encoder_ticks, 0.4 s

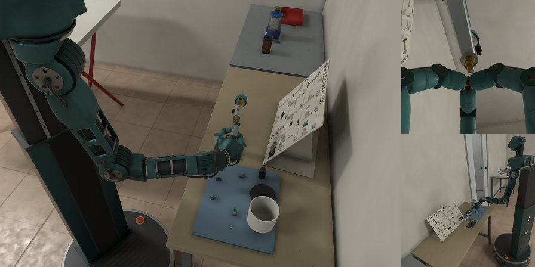R joints -45 7 91 49 -54 -112, 248 466 968, -50 87 -2, -65 -36 67, 6, tips 0 -11 136, 10 6 136, -10 6 136. Torso joints 718. Base. Camera 718 -205 1735, -49 52 -70, 71 70 2
1534,2123,3088,2605,1437,769,6,0,-11,136,10,6,136,-10,6,136,718,0,0,2048

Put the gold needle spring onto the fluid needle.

1529,2121,3086,2613,1445,770,0,0,-8,134,5,3,133,-6,2,133,718,0,0,2048
